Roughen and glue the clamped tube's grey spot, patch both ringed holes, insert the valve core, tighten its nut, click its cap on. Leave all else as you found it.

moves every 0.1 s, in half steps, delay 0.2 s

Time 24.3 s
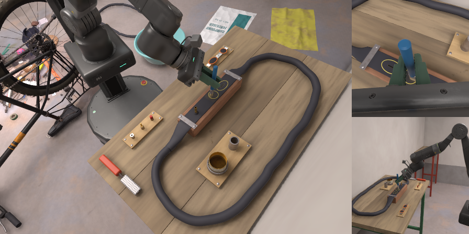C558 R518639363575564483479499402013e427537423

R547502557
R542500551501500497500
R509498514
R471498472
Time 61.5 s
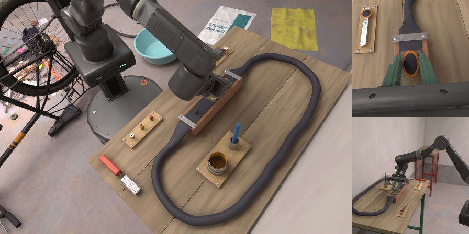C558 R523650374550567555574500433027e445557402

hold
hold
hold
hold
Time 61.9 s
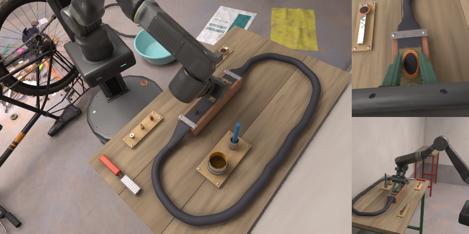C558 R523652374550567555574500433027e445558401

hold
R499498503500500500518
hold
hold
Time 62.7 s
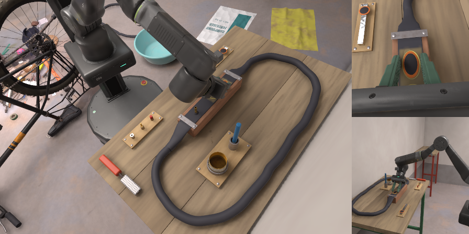C558 R523652374550567555574500433044e445558401

R498492501
R496486502
R485486511
R475494521
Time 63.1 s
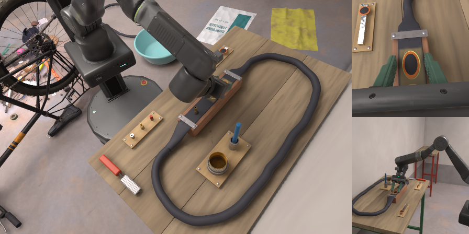C558 R523652374550567555574500433045e445558401

R473500522
R480506518
R490512511
R496516506
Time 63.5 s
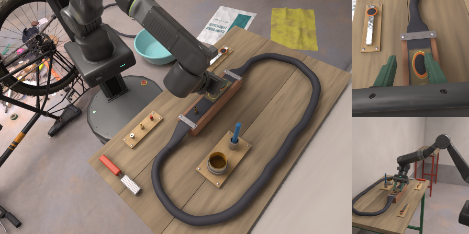C558 R519651377550567555574500433045e442555404

R499518503
R499522503
R499526503
R500528504
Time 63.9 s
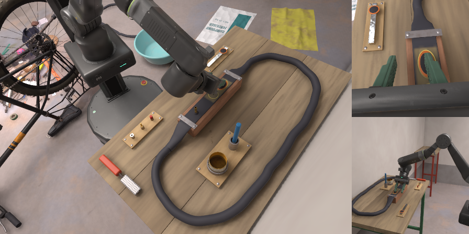C558 R518652378551567555574499433045e442554404

R498530505
hold
hold
hold
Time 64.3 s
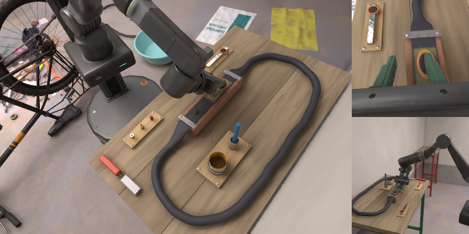C558 R518653378552565555574497433046e442555403

hold
hold
hold
hold
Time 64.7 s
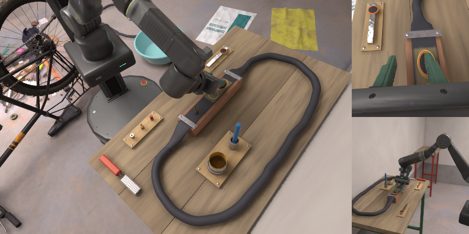C558 R518653378553565554574496433046e442555403

hold
hold
hold
hold
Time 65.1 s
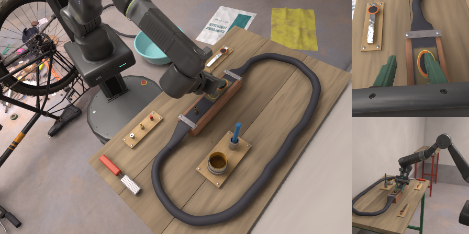C558 R518653378553565554574496433046e442555403

hold
hold
hold
hold
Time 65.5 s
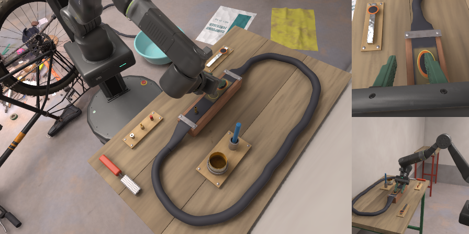C558 R518653378553565554574496433046e442555403

hold
hold
hold
hold
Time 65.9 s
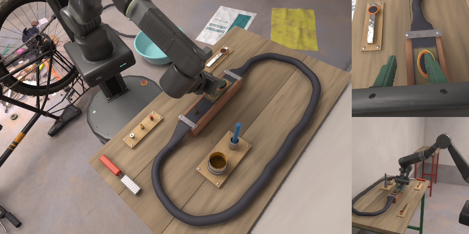C558 R518653378553565554574496433046e442555403

hold
hold
hold
hold
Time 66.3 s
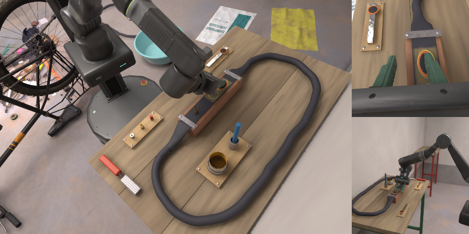C558 R518653378553565554574496433046e442555403

hold
hold
hold
hold
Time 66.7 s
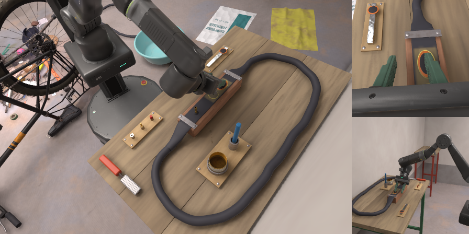C558 R518653378553565554574496433046e442555403

hold
hold
hold
hold
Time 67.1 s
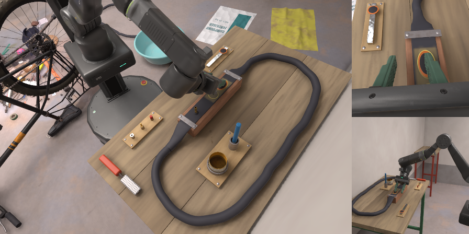C558 R518653378553565554574496433046e442555403

hold
hold
hold
R497516504
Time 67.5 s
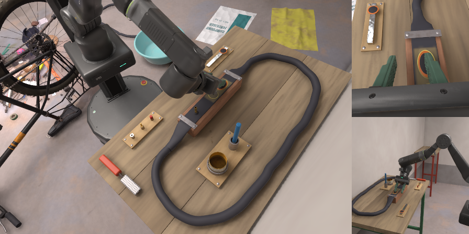C558 R518653378553565554574496433046e442555403

R496504502
R497490499
R496476502501502506500
R495460518500504504500
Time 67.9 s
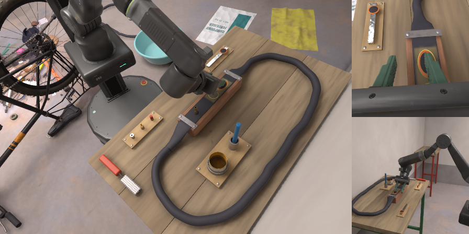C558 R518652378552566555574498433045e442555404

R495452540497508504500
R499458572495516504500
R503472598495522507500
R505486613494524510500
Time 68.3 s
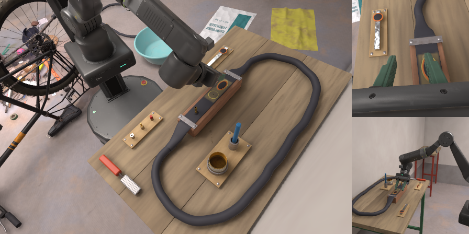C558 R518645382551568553572500430045e439549409

R508500614494524510500
R513514611495524507500
R517528605495522507500
R518542580496518506500
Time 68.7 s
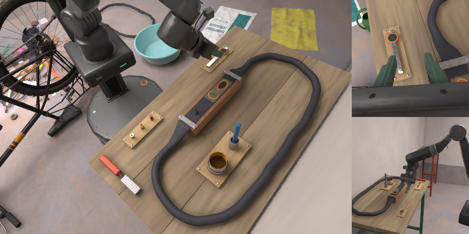C558 R519642404555573541559501419045e433538427

R520546550497512504500
R513530523498506501500
hold
hold
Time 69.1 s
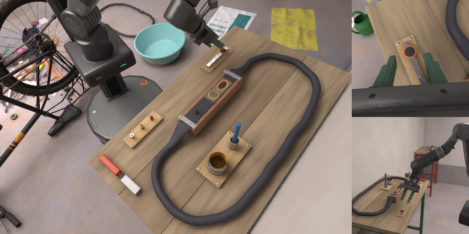C558 R524650422557577531547500412045e435536437

hold
R510526506
R521548512
R525550515
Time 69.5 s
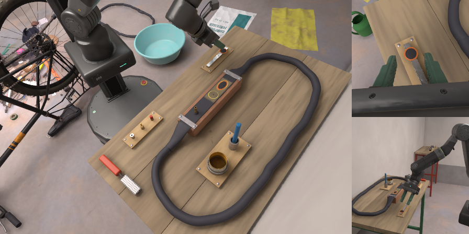C558 R524651423557577530547500412045e436537437

R519534511
R513522509
R510516506
R504508505
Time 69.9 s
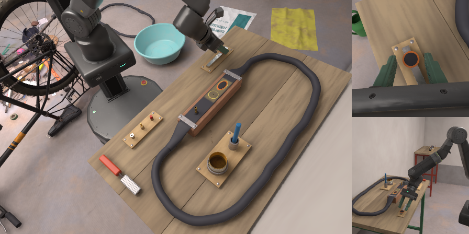C558 R529661425557577530547500412045e444542436

hold
hold
hold
hold
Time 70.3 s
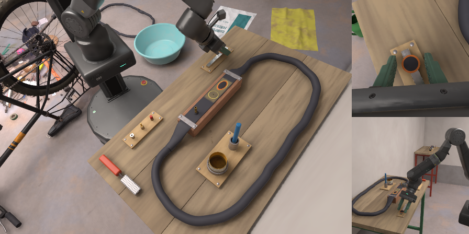C558 R531663426557577530547500412045e447543436

R497498499500500500482
hold
hold
hold
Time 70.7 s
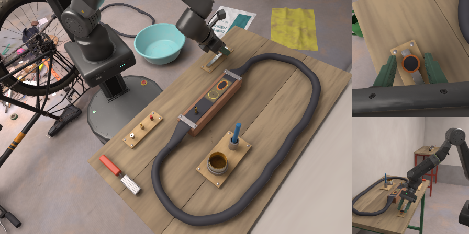C558 R531663426557577530547500412045e446543436

hold
hold
R498496501
R497476499
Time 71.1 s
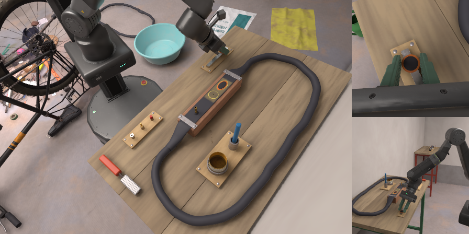C558 R531663426557577530547500412030e446543436

R497454493
R489436468
R483434437
R478444413
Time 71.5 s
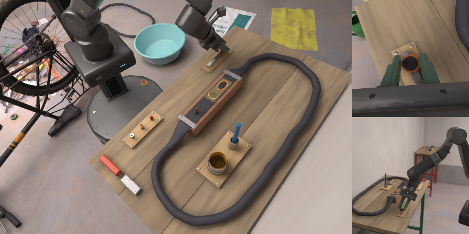C558 R531658425557577530547500412030e444541437

R475460401
R471472394
R470482392
R472490391
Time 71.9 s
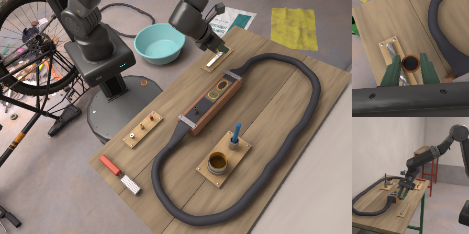C558 R527647408557577530547500412030e436538431

R472494391
R470502390
R471508394
R477518411
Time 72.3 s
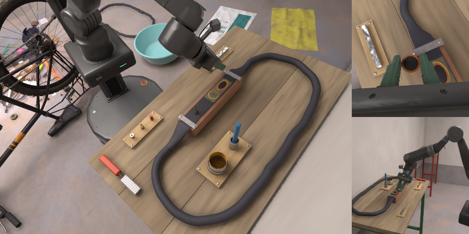C558 R521644385557577530547500412030e435541420

R482526435
R490530465
R496528487
R498520501
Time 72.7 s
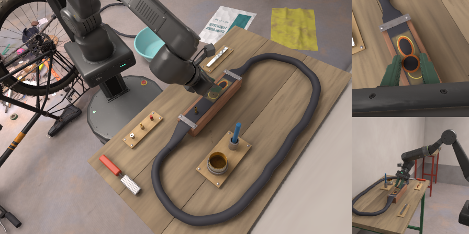C558 R516648366557577530547500412030e436548409

R499510503
hold
hold
hold
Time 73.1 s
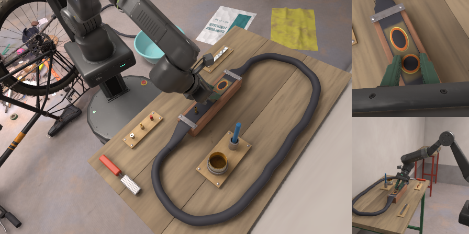C558 R515653364557577530547500412030e438550406

R498500501500500500515
hold
hold
hold
